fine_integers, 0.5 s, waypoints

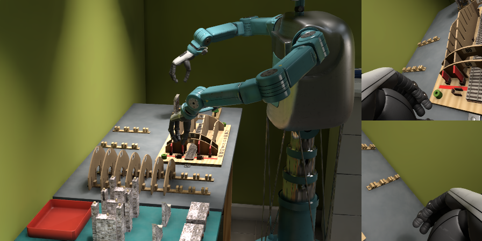R 501 -358 194, 0 0 -100, 100 1 0, 26, tips 15 27 124, 24 67 126, 7 67 126. L 518 231 111, 3 -6 -100, -65 76 -7, 15, tips 15 -32 125, 24 -62 126, 7 -62 125. Base. Camera 563 2150 817, -2 -95 -31, -100 3 0
50064,-35806,19410,22106,22320,-26,2552,1507,2659,12427,2354,6698,12570,652,6724,12551,51840,23061,11081,-10918,29393,-1094,1479,1514,-3193,12462,2395,-6191,12560,672,-6153,12508,0,0,0

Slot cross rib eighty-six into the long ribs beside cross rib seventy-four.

50070,-35805,19413,22105,22317,-33,2579,1519,2632,12431,2353,6705,12569,650,6710,12549,55609,34873,10111,-19026,24474,-815,1509,1517,-3138,12467,2393,-6198,12559,670,-6131,12510,3,2,0
